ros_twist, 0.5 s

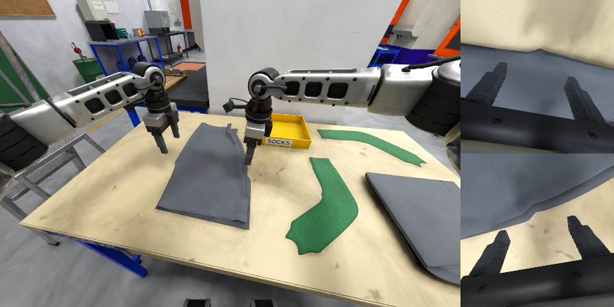R 497 -61 109, 1 8 -100, 98 -19 0, 79. L 549 206 109, 0 0 -100, 98 -19 0, 79. Base. Head 0 41. Camera 124 0 430, 75 0 -66, 0 -100 0

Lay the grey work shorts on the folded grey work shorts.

right_twist: {linear: {x: 0.039, y: 0.054, z: -0.089}, angular: {x: 0.08, y: -0.01, z: -0.01}}
right_gripper: {position: 0.079}
left_twist: {linear: {x: 0.024, y: -0.037, z: -0.089}, angular: {x: 0.00, y: 0.01, z: -0.02}}
left_gripper: {position: 0.079}
cmd_vel: {linear: {x: 0.000, y: 0.000}, angular: {z: 0.000}}
head: {pan: 0.00, tilt: 0.00}
